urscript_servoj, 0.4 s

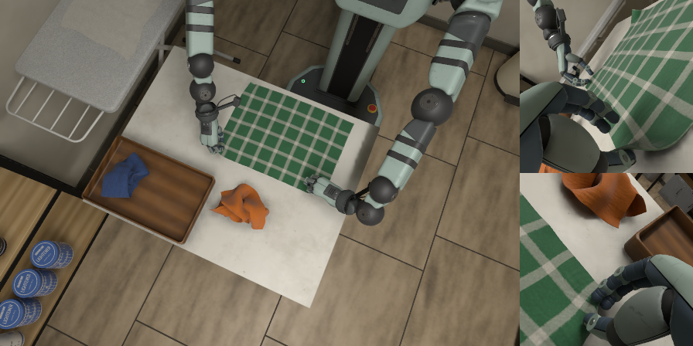R joints 102 45 41 84 18 -5 -53, 569 -266 23, -15 18 -97, 97 21 -11, 13, tips 13 29 103, 19 53 105, 5 55 105, -8 34 52. L joints 76 7 61 21 21 -74 -131, 581 54 29, -6 -33 -94, 17 92 -34, 28, tips 13 -19 104, 20 -60 105, 5 -60 105, -8 -34 56. Torso joints 760. Base. Camera 867 10 1065, -24 -12 -96, -41 91 -1
servoj([1.7781, 0.7777, 0.7142, 1.4587, 0.3171, -0.0928, -0.9215]) # right
rq_move(214) # right
set_thumb([0.013, 0.029, 0.103]) # right
set_index([0.019, 0.053, 0.105]) # right
set_middle([0.005, 0.055, 0.105]) # right
set_ring([-0.008, 0.034, 0.052]) # right
servoj([1.3350, 0.1211, 1.0611, 0.3750, 0.3645, -1.2981, -2.2827]) # left
rq_move(165) # left
set_thumb([0.013, -0.019, 0.104]) # left
set_index([0.020, -0.060, 0.105]) # left
set_middle([0.005, -0.060, 0.105]) # left
set_ring([-0.008, -0.034, 0.056]) # left
set_torso([0.760])
set_base([0.000, 0.000, 0.0000])

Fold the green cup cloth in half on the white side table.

servoj([1.9020, 0.7968, 0.7253, 1.4718, 0.4193, -0.1653, -0.9122]) # right
rq_move(159) # right
set_thumb([0.012, 0.018, 0.104]) # right
set_index([0.020, 0.061, 0.105]) # right
set_middle([0.005, 0.060, 0.105]) # right
set_ring([-0.008, 0.034, 0.056]) # right
servoj([1.5060, 0.3489, 1.2071, 0.8261, 0.5733, -1.0145, -2.4254]) # left
rq_move(157) # left
set_thumb([0.013, -0.018, 0.104]) # left
set_index([0.020, -0.061, 0.105]) # left
set_middle([0.005, -0.061, 0.105]) # left
